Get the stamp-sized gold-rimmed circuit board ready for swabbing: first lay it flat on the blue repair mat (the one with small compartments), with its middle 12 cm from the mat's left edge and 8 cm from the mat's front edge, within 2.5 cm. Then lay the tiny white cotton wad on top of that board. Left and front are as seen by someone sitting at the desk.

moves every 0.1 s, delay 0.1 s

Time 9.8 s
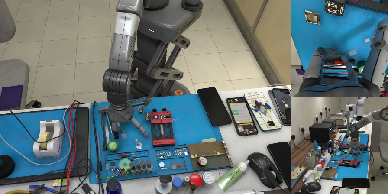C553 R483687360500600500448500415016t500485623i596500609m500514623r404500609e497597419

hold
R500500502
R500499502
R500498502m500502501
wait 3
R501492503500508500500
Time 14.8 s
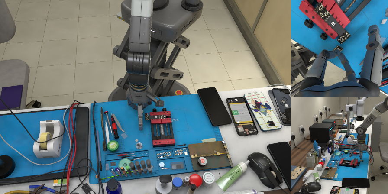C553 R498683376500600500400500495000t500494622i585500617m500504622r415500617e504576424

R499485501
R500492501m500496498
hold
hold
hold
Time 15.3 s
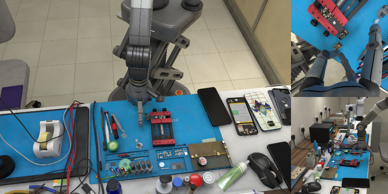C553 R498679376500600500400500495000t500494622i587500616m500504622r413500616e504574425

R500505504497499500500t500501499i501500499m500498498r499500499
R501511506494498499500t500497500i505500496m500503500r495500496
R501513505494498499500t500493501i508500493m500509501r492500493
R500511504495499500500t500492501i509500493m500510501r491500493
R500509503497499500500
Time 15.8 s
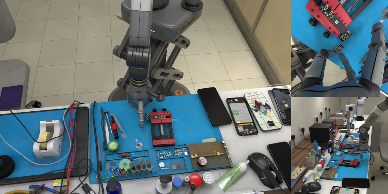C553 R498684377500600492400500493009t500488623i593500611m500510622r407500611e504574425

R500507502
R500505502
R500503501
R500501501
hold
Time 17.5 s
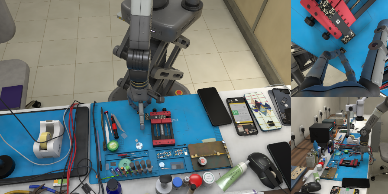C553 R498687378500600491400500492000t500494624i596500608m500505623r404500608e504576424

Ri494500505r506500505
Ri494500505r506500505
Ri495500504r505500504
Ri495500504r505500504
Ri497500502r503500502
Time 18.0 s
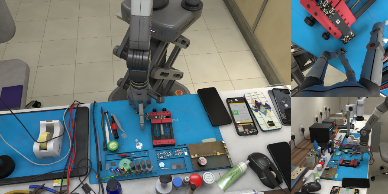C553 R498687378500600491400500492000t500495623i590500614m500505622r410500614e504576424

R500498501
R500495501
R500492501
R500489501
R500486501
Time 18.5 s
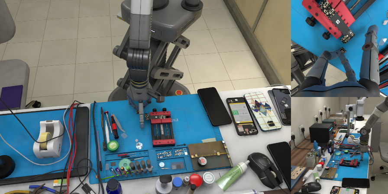C553 R498685378500600491400500492000t500496623i584500618m500505622r416500618e504574425

R500484502i503500498r497500498
R500483502
R500488501
Rt500503498i503500498m500496498r497500498
Ri504500497r496500497
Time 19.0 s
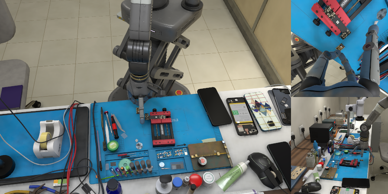C553 R498679378500600491400500492000t500496623i585500617m500505622r415500617e504570427

Ri504500497r496500497
R499500501t500503498m500497498
R497507501500501500500t500500499i504500497m500500499r496500497
R496514501500502500500t500494500m500506500
R496515500t500490500i508500494m500510500r492500494
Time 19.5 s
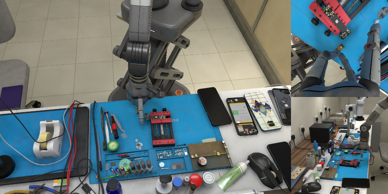C553 R497682378500600492400500494000t500494623i589500615m500506622r411500615e503573426

R497513501499501500500m500509501
R499509501i506500495r494500495
R500506502i503500497r497500497
R500502501i503500497r497500497
hold
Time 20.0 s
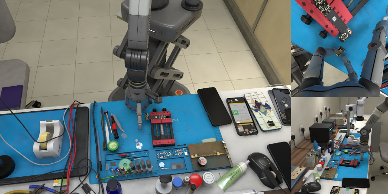C553 R497687377500600491400500495016t500485623i595500610m500515623r405500610e503576424

hold
R500499501t500504500m500495500
hold
Rt500504500m500495500
Rt500504500m500495500
Rt500504500m500495500
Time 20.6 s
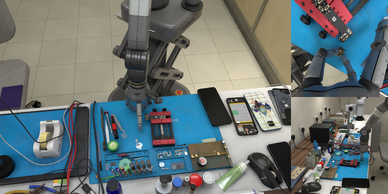C553 R497687377500600491400500495008t500489623i596500608m500510623r404500608e503576424

Rt500504500m500495500
Rt500501500m500498499
Rt500504498i498500502m500493496r502500502
Rt500505496i495500504m500490493r505500504
Rm500490494
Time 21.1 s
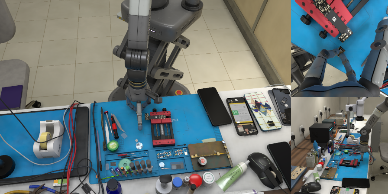C553 R497687377500600491400500495005t500491624i596500609m500509624r404500609e503576424

Rt500505497i495500504m500491495r505500504
Ri495500504m500495498r505500504
Rt500501502i504500496m500500502r496500496
R500498501m500499502
R500495501t500503501i506500495r494500495
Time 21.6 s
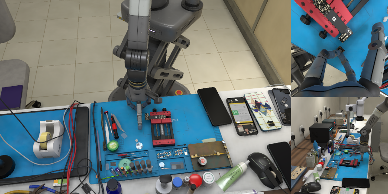C553 R497687377500600491400500495000t500493622i590500613m500504622r410500613e503576424

R500492501t500501499m500498499
R500489501t500506497i501500500m500491495r499500500
R500486501t500507496i497500503m500490494r503500503
R500484502i495500504r505500504
R499483502i495500504r505500504
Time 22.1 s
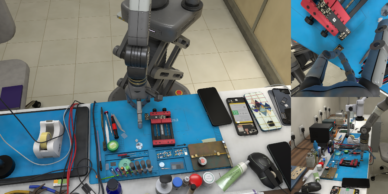C553 R497683377500600491400500495000t500494623i596500609m500504623r404500609e503573426

R499488501i495500504r505500504
Ri495500504r505500504
Rt500504498i495500504m500494497r505500504
Rt500503498i495500503m500495497r505500503
R500500501i497500502r503500502
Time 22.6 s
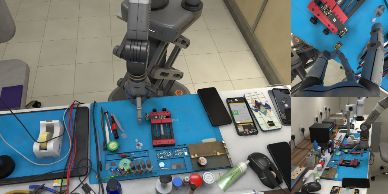C553 R497679377500600491400500495000t500494623i588500615m500504623r412500615e503570427

R500506502498500500500t500500498i501500499m500499498r499500499
R500512502497501500500t500494500i507500495m500506500r493500495
R500514502497501499500t500491500i510500492m500511500r490500492
R500512502497500499500i509500493m500511501r491500493
R500509502498500500500m500508501
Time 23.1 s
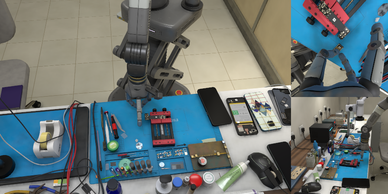C553 R497683378501599488400500496005t500489623i591500613m500508622r409500613e503572426

R500507501
R500505501m500501500
R500504501
hold
hold
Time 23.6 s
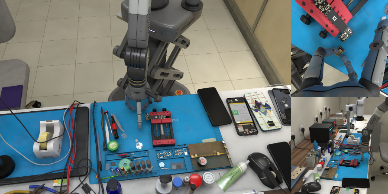C553 R497688378500599486400500496017t500485623i597500608m500515623r403500608e503575425

Rt500504500m500496500
hold
Rt500505500m500495500
R500500501t500505500m500495500
Rt500504500m500494500
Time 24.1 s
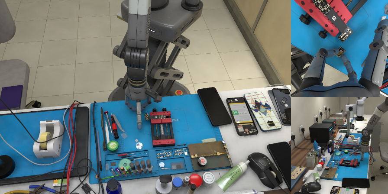C553 R496688378500599486400500496010t500490623i597500608m500513624r403500608e503575425

Rt500505500m500494499
Rt500505500m500493499
Rt500500499m500492499
Rt500503498m500495497
Rt500506496i498500502m500490494r502500502
Rt500508496i495500504m500490493r505500504
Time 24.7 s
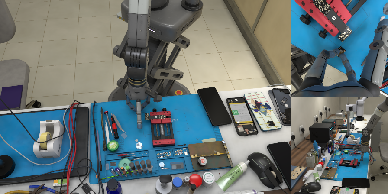C553 R496687378500599486400500496005t500491624i597500608m500510625r403500608e503575425

hold
Ri495500504r505500504
Ri495500504r505500504
Ri495500504r505500504
R500500501i494500504r506500504
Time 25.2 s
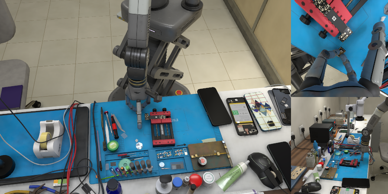C553 R497687378500599486400500496006t500492623i590500614m500511624r410500614e503575425

R500497501
R500494501
R500489502i496500502r504500502
R500486502i496500502r504500502
R500483501i496500502r504500502
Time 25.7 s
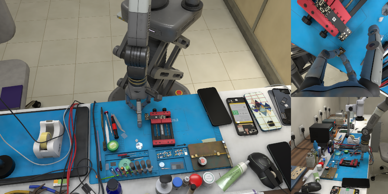C553 R497685378500599486400500496006t500492623i583500618m500511624r417500618e503572426

R500483501
R500488501
hold
hold
hold
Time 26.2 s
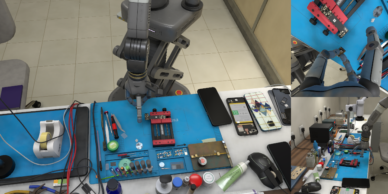C553 R497679378501599486400500496006t500492623i580500619m500511624r420500619e503569428

R511498501
R524497501500501500500
R536497501500503500500
R544498501499504500500
R551499501499504500500
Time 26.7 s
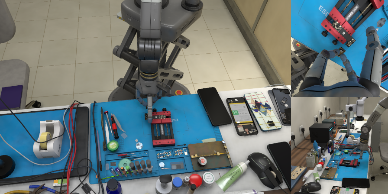C553 R511679377500599486400500499006t500492623i580500619m500511624r420500619e512569428

R553499501500504500500
R550499501500503500500
R542500500500502499500
R528507500
R515514501
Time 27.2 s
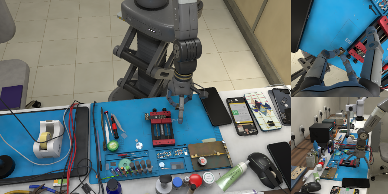C553 R534680376499599486400500504006t500492623i580500619m500511624r420500619e525572428

R506515501
R502512501
R500509501
R500506501
R500503501
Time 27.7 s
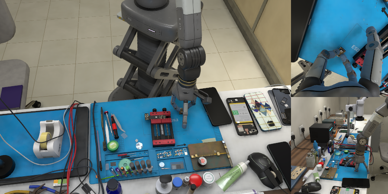C553 R536687376500599486400500504006t500492623i580500619m500511624r420500619e527576426

hold
Rt500506497i499500501m500490495
Ri501500500m500491496
Rr499500500
R500500501i502500499m500490495
R500502501i500500499m500489495
Rt500507496r502500501
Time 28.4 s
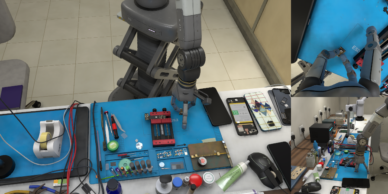C553 R536687376500599486400500504006t500492624i582500619m500511624r418500619e527577425

Ri498500501r501500501
Rr502500501
hold
Rr501500500
R500501501
R500500501r502500501
hold
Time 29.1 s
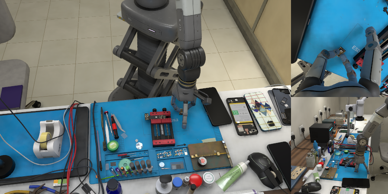C553 R536687376500599486400500504005t500492623i580500620m500511624r418500619e527577425

hold
Rt500506497i501500499m500490495r501500500
Rt500501498i508500495m500496497r496500498
Rt500496499i511500493m500502498r492500495
Rt500494499i511500493m500504499r489500493
Rt500494500i510500493m500505500r489500492
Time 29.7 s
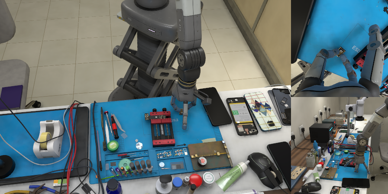C553 R536688376500599486400500504009t500489622i589500614m500511622r412500615e527577425

Rt500494501i508500494m500504501r492500493
R499498501t500498501
hold
Rt500501500r498500498
Rr498500498
Rr498500498
R500494501
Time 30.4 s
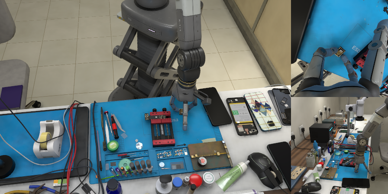C553 R536688376500599486400500504016t500485623i596500609m500515623r407500612e527577425

R500485501r498500498
R498475500r498500498
R496467499499498500500r498500498
R486467492498494500500
R472473481496490500500
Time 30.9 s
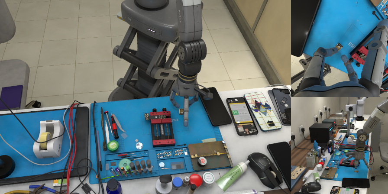C553 R535677375500599485400500501016t500485623i596500609m500515623r410500614e524569429

R462480472495487499500r496500497
R458483470495486499500
R462486474496489500500
R469489479497492500500r497500497
R479493486498495500500r497500497
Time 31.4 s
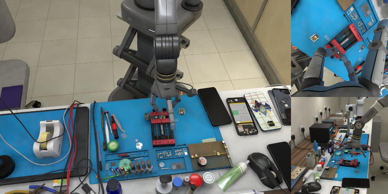C553 R515667361505597478402500480016t500485623i596500609m500515623r407500611e511569427

R490496494r497500497
Rr498500498
hold
hold
Rt500497501m500503501r498500498
